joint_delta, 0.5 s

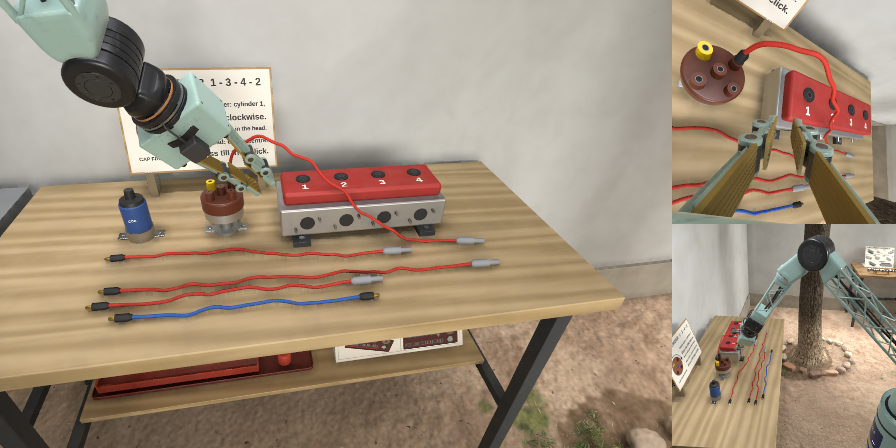R joints 24 45 104 -104 20 71, 867 -489 173, 38 -53 -76, -5 -83 56, 24. Torso joints 157. Base. Camera 149 -496 569, 80 -17 -58, -19 -98 3

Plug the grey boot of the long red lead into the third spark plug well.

R548525442665514086503 B500500500
